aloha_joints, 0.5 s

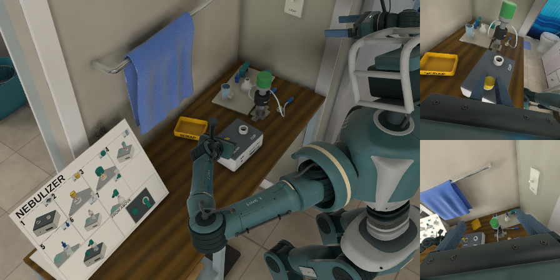R joints 91 48 -30 137 -106 98 62, 382 -150 439, 86 37 -36, 35 -93 -13, 110. L joints 73 84 -88 120 -56 30 -52, 430 222 114, 41 -74 -53, -87 -49 0, 23. Torso joints 329. Base. Camera -343 854 1196, 55 -40 -74, -58 -81 1
[1.276, 1.474, -1.534, 2.101, -0.970, 0.524, -0.915, 0.21, 1.588, 0.837, -0.516, 2.392, -1.855, 1.711, 1.087, 1.00, 0.329, 0.000, 0.000, 0.000]

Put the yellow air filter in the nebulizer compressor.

[1.258, 1.438, -1.544, 2.088, -0.998, 0.492, -0.901, 0.18, 1.587, 0.837, -0.516, 2.392, -1.855, 1.711, 1.087, 1.00, 0.329, 0.000, 0.000, 0.000]
